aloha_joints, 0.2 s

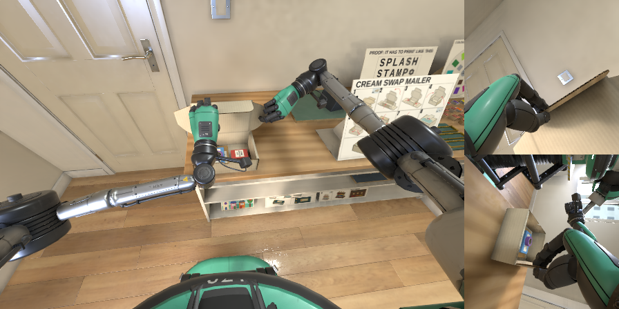R joints 73 27 -49 41 111 -103 -156, 588 -158 946, 31 66 -68, -90 43 0, 0, tips 14 36 124, 22 48 124, 5 52 125, -10 43 56, -22 42 51. L joints 53 34 -82 115 -57 -78 94, 540 25 1020, 94 -1 -33, -33 2 -94, 2, tips 15 -37 125, 19 -54 126, 4 -54 125, -12 -53 122, -27 -51 109. Torso joints 262. Base. Head -4 45. Camera 125 -6 1310, 63 -5 -78, -7 -100 1
[0.927, 0.593, -1.424, 2.000, -0.992, -1.358, 1.636, 0.02, 0.015, -0.037, 0.125, 0.019, -0.054, 0.126, 0.004, -0.054, 0.125, -0.012, -0.053, 0.122, -0.027, -0.051, 0.109, 1.272, 0.467, -0.858, 0.719, 1.936, -1.806, -2.727, 0.00, 0.014, 0.036, 0.124, 0.022, 0.048, 0.124, 0.005, 0.052, 0.125, -0.010, 0.043, 0.056, -0.022, 0.042, 0.051, 0.262, 0.000, 0.000, 0.000, -0.068, 0.784]

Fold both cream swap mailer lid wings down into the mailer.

[0.925, 0.597, -1.425, 2.016, -0.920, -1.363, 1.617, 0.05, 0.015, -0.036, 0.125, 0.018, -0.057, 0.126, 0.004, -0.055, 0.125, -0.012, -0.056, 0.122, -0.027, -0.054, 0.109, 1.273, 0.467, -0.858, 0.718, 1.937, -1.804, -2.725, 0.00, 0.018, 0.055, 0.117, 0.020, 0.040, 0.120, 0.006, 0.044, 0.120, -0.010, 0.043, 0.056, -0.022, 0.042, 0.051, 0.262, 0.000, 0.000, 0.000, -0.069, 0.784]
